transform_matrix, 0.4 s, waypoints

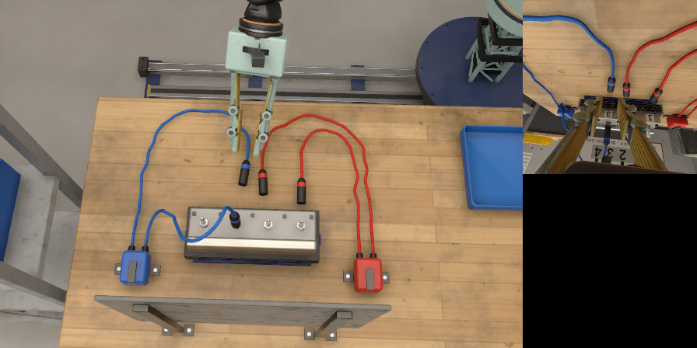R 653 -858 96, 70 -10 -71, 15 99 0, 34. Camera 1144 -806 1184, -36 -2 -93, -3 100 -1
matrix: -0.701 0.148 0.697 0.653 0.105 0.989 -0.105 -0.858 -0.705 -0.001 -0.709 0.096; gripper: 0.034

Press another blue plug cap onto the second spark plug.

matrix: -0.702 0.122 0.701 0.684 0.087 0.992 -0.086 -0.865 -0.707 0.000 -0.708 0.027
